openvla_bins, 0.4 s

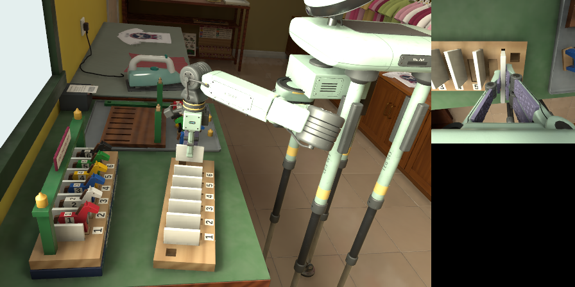R -79 23 1110, -10 86 50, -1 -51 86, 6. Base. Camera 1524, 10 -86 -50

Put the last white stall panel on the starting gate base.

126 143 137 130 127 127 0 128 128 128
